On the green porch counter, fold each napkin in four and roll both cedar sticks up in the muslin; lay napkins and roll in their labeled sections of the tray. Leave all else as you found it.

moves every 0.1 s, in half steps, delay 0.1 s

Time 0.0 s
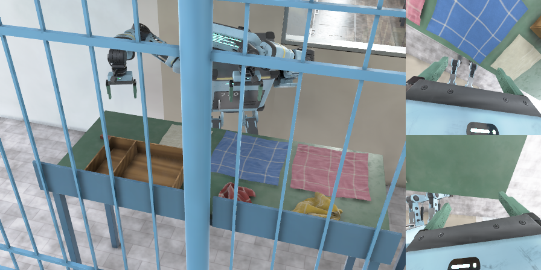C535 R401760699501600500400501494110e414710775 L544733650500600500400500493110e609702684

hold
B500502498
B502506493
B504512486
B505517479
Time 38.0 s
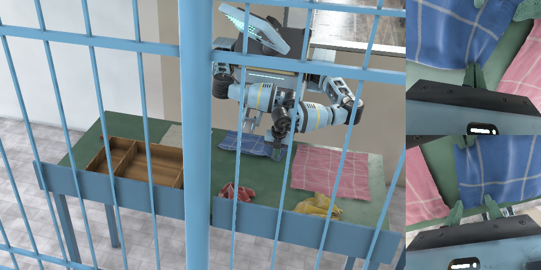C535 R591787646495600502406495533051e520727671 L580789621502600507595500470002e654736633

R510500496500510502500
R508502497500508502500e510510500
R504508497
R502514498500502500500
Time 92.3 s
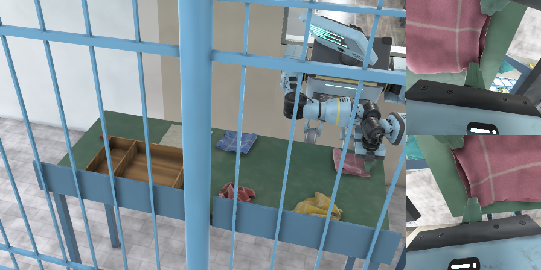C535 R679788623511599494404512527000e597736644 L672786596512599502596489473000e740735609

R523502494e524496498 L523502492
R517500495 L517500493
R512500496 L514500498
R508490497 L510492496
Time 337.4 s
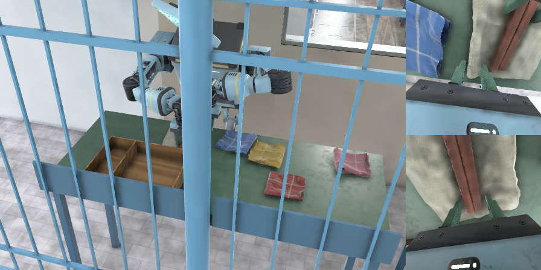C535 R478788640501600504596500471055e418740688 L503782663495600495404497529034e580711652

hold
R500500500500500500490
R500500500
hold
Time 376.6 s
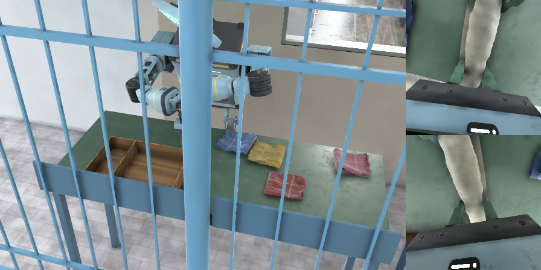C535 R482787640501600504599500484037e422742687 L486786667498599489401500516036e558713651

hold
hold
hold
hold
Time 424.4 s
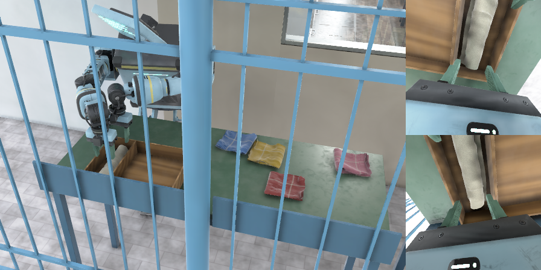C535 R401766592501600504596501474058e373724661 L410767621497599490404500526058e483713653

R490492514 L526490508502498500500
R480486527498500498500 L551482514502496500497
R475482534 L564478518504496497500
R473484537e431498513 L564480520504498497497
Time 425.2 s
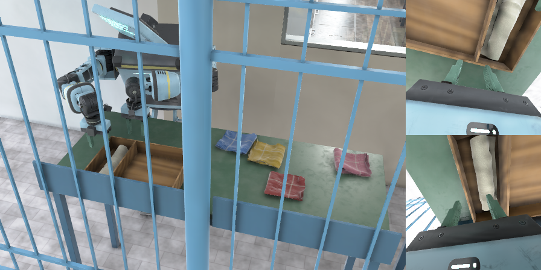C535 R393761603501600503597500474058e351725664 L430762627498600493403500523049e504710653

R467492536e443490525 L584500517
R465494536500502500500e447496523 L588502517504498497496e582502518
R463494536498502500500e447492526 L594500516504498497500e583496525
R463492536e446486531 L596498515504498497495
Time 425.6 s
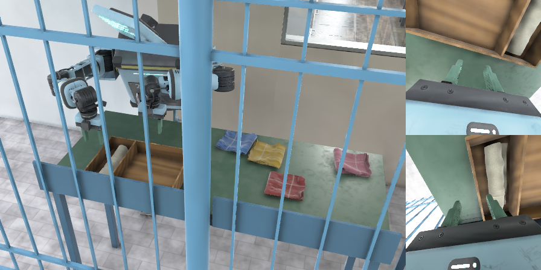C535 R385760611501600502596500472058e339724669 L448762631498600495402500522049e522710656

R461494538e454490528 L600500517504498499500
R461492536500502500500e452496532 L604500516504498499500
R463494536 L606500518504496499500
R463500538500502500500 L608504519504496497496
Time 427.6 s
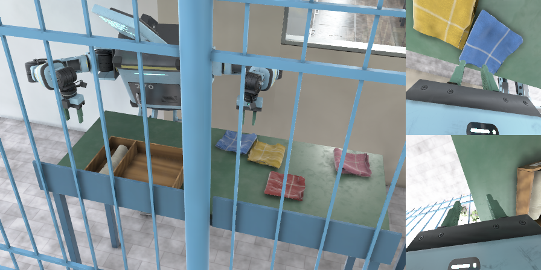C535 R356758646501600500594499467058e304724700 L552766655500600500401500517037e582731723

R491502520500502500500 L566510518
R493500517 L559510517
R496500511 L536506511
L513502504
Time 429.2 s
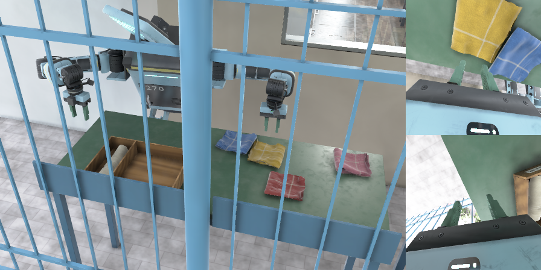C535 R363758652501600500591499458058e313725708 L576769642500600500403500526037e597733715

R500500500 B508533478
B508530480
B507527482
B506522485
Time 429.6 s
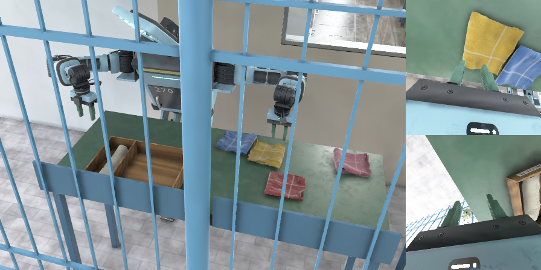C535 R370758652501600500588499452058e324725712 L582769628500600500405500532037e607733700

B504516489
B502510494
hold
hold
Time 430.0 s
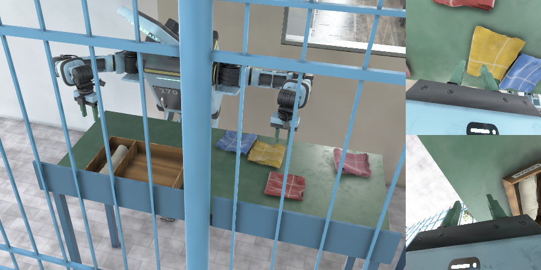C535 R373758652500600500587499450058e330725713 L584769622500600500406500534037e612733691

hold
hold
hold
hold
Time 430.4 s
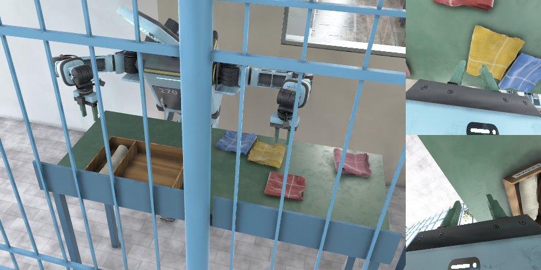C535 R373758652501600500587499450058e330725713 L584769622500600500406500534037e612733691

hold
L500502500
L500512498500500502500
L499522496503498504500
L499530494503496506500
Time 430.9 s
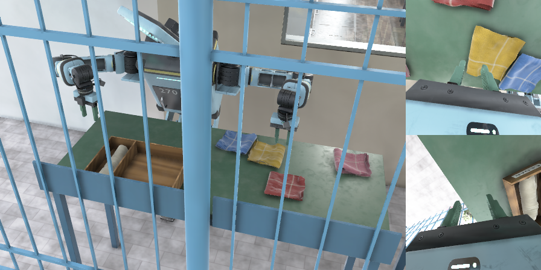C535 R373758652501600500587499450058e330725713 L584770622499600500406500534037e613734691

L499534494501498506500
L499538496501498506500
L497540496503498504500
L498540498
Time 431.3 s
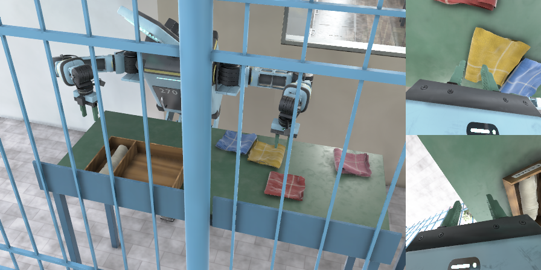C535 R373758652501600500587499450058e330725713 L584777621495600501405495532037e613734692

L500536498
L500532500
L500526500
L500516500
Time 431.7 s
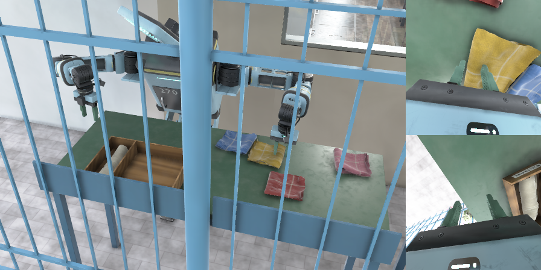C535 R373758652501600500587499450058e330725713 L583785621495600502405494532037e613734692

hold
hold
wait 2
L500502500
L500504502
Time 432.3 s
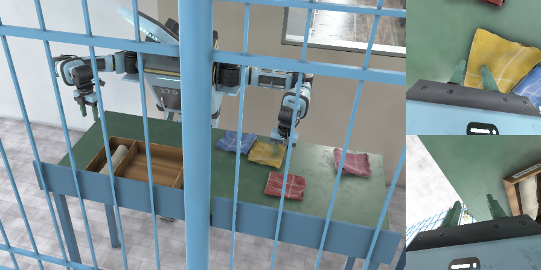C535 R373758652501600500587499450058e330725713 L583787621495600502405494532037e613734692

L500506502
L500506500
hold
L498504500
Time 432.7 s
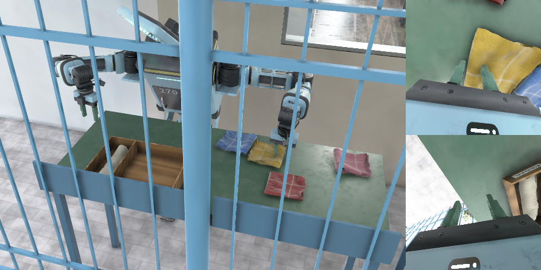C535 R373758652501600500587499450058e330725713 L583788621495600502405494532037e613734692

L498504500
L498504500500500502497
L498504500
L496504501500500500496
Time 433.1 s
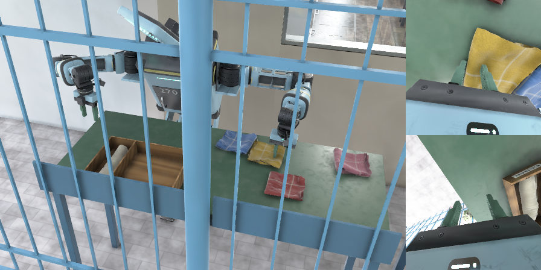C535 R373758652501600500587499450058e330725713 L583789621494600502405494532034e613734692

L496504503
L496504503500500500494
L496504503
L494504501500500500497
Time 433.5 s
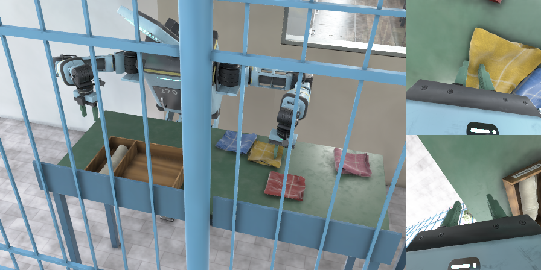C535 R373758652501600500587499450058e330725713 L582790621494600502405494532024e613734692

L494504501
L494504503500500500494
L496504503
L496504503500500500496
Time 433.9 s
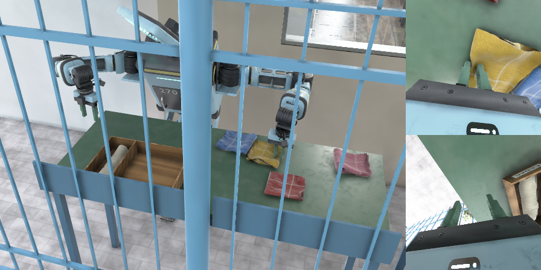C535 R373758652501600500587499450058e330725713 L581790621494600502405494532016e613734692

L496504501
L494506503500500500493
L490504504500500500493
L492504503
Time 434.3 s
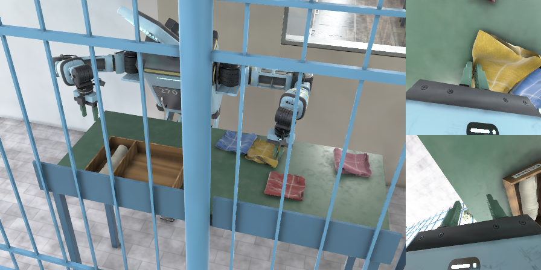C535 R373758652501600500587499450058e330725713 L580789622494600501405494532008e613734692

hold
hold
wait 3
L496488501
L492474503
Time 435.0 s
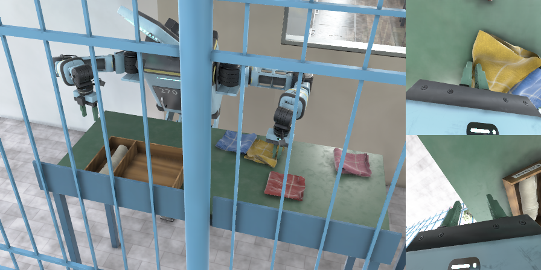C535 R373758652501600500587499450058e330725713 L579789622495600502405494532008e613734692

L488466504502498500500
L486462502
L482460503500500498500
L478458503497500496500
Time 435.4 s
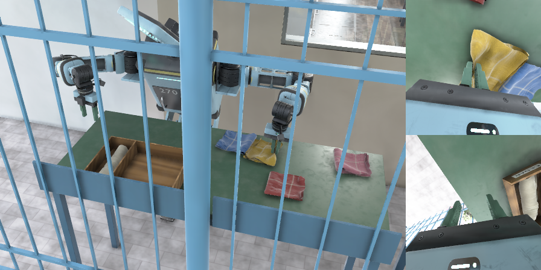C535 R373758652501600500587499450058e330725713 L577782623495600502405494531008e612733691

L472456504499500496500
L468456505499500496500
L466456503499500496500
L464454504497500496500
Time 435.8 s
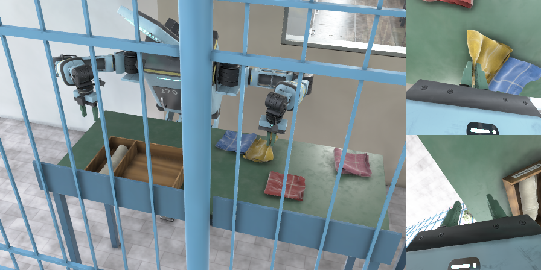C535 R373758652501600500587499450058e330725713 L571772624498600501405498531008e612732688

L464454504
L466456501498500500500
L467458497496498501500
L469462495496498501500
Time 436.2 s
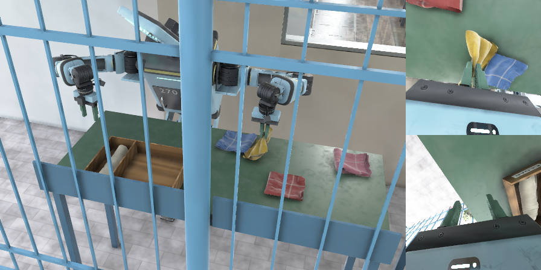C535 R373758652501600500587499450058e330725713 L563762624499600499405500531008e610730682

L471466496
L473468496498500502500
L473470494496498503500
L477474494
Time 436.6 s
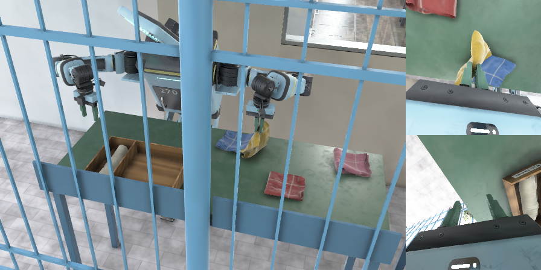C535 R373758652501600500587499450058e330725713 L557755623499600497405500530008e608728677

L485484496
hold
hold
hold
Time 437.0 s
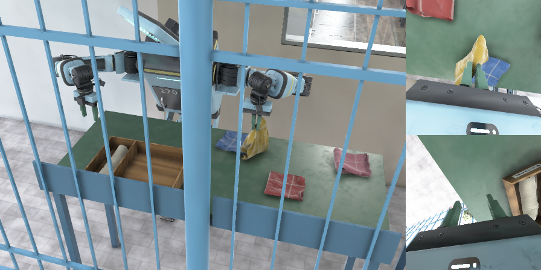C535 R373758652501600500587499450058e330725713 L554752622498600496404500529008e607727673

hold
hold
L483490493498500500500
L463478484
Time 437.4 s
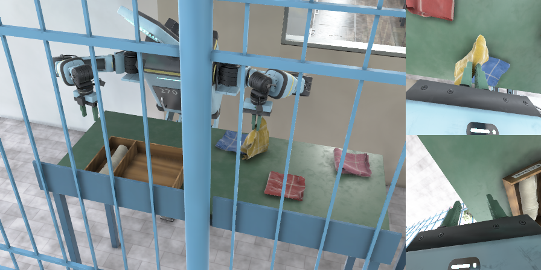C535 R373758652501600500587499450058e330725713 L554752622498600496404500529008e607727673

L454474479498498500500e478478461
L454474479496498501500
L452474479
L450476479496500503500
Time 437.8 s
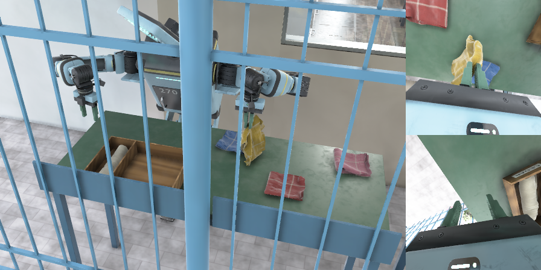C535 R373758652501600500587499450058e330725713 L544746618498600493404500529008e602723665

L448476478496498503500
L446476476
L443478474496498501500
L441482475
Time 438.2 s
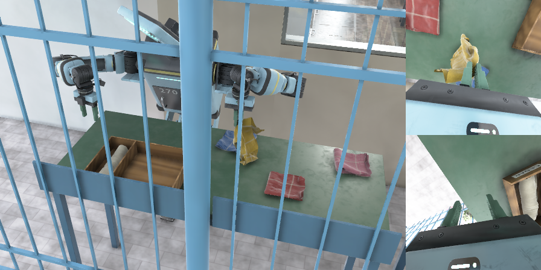C535 R373758652501600500587499450058e330725713 L533741613497600491404500528008e595719656

L437486475496498503500
L433490474e454474463
L431494470e447474462
L428494469498498500500
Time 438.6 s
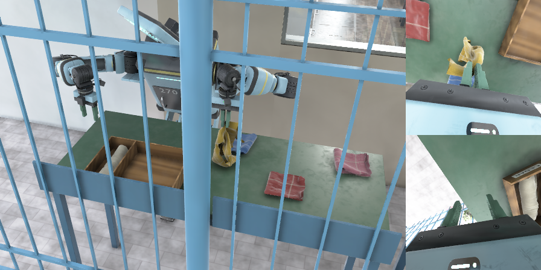C535 R373758652501600500587499450058e330725713 L519738607497599489403500526008e586714647

L424496467
L422496468
L422496468
L420496466500498502500
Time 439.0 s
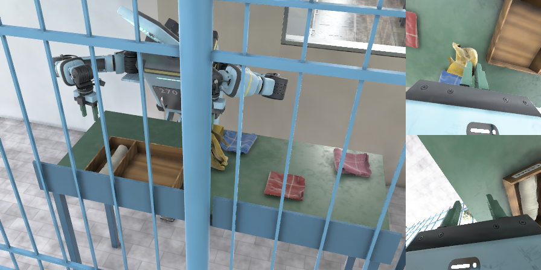C535 R373758652501600500587499450058e330725713 L503737600497599489403500525008e572710638

L418498468
L419498472
L419498476498498500500e424484482
L420498480e423484486
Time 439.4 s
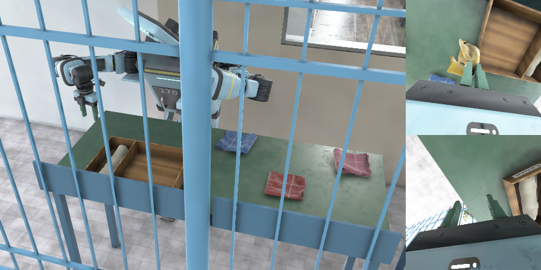C535 R373758652501600500587499450058e330725713 L486736593496599489403499524008e555708631

L421498486500498500500e423488490
L423502490
L424504492
L424506496502498500500
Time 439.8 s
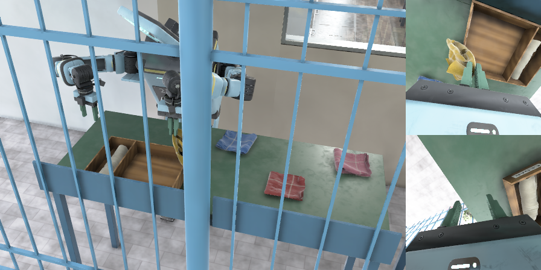C535 R373758652501600500587499450058e330725713 L469736590497599490403499523008e538705628

L427506499
L429508501
L434510502502500502500
L438510506
